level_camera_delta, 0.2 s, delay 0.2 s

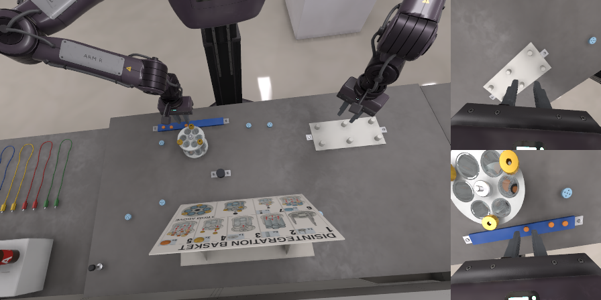R -225 729 444, 0 100 0, -100 0 3, 22. L 328 634 377, 0 100 0, -74 0 67, 30. Base. Camera 790, -8 92 39, 100 9 0

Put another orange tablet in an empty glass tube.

R499510500500500500500 L500500500 B500500500
